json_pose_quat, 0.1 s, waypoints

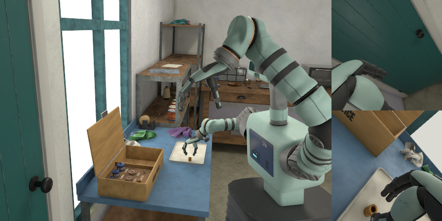R 240 -520 51, 0 -1 -100, 91 -42 0, 32, tips 12 18 104, 18 62 106, 4 62 106. L 465 289 568, 0 0 -100, -100 0 0, 81, tips 13 10 103, 18 -89 104, 3 -90 105. Base. Camera 683 955 758, -19 -94 -28, -98 19 3
{"right": {"position": [0.240, -0.520, 0.051], "rotation": [0.002, 0.843, 0.538, -0.003], "gripper": 0.032, "thumb": [0.012, 0.018, 0.104], "index": [0.018, 0.062, 0.106], "middle": [0.004, 0.062, 0.106]}, "left": {"position": [0.465, 0.289, 0.568], "rotation": [0.001, 0.707, -0.707, 0.000], "gripper": 0.081, "thumb": [0.013, 0.010, 0.103], "index": [0.018, -0.089, 0.104], "middle": [0.003, -0.090, 0.105]}, "base": [0.000, 0.000, 0.000]}

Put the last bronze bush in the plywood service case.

{"right": {"position": [0.240, -0.520, 0.034], "rotation": [0.002, 0.842, 0.540, -0.002], "gripper": 0.031, "thumb": [0.013, 0.018, 0.104], "index": [0.018, 0.061, 0.106]}, "left": {"position": [0.465, 0.290, 0.568]}, "base": [0.000, 0.001, 0.001]}
